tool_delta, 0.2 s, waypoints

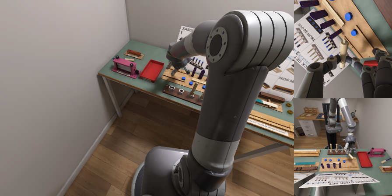R 249 561 684, 39 72 58, -82 55 -13, 9, tips 0 -17 175, 30 96 176, 0 15 178, -30 106 172. Base. Camera 715, 0 82 58, 100 0 0

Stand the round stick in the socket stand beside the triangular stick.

R503490472508501471491t500527486i500498500m500458475r500502498 B500500500
